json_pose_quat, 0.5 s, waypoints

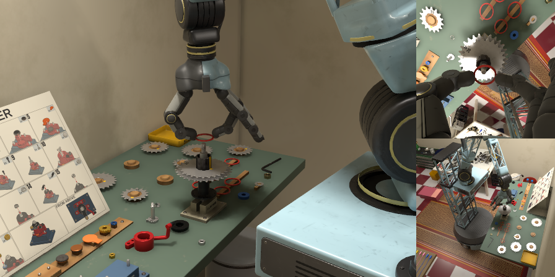R 524 -76 182, -2 -3 -100, -68 -73 4, 32, tips 0 -30 158, 30 112 167, 0 26 160, -30 112 167. Camera -206 791 618, 60 -72 -36, -77 -64 0
{"arm": {"position": [0.524, -0.076, 0.182], "rotation": [0.018, 0.931, -0.364, -0.003], "gripper": 0.032, "thumb": [0.000, -0.030, 0.158], "index": [0.030, 0.112, 0.167], "middle": [0.000, 0.026, 0.160], "ring": [-0.030, 0.112, 0.167]}}

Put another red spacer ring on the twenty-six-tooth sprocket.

{"arm": {"position": [0.523, -0.074, 0.142], "rotation": [0.015, 0.940, -0.341, -0.004], "gripper": 0.017, "thumb": [0.000, -0.028, 0.158], "middle": [0.000, 0.022, 0.158]}}
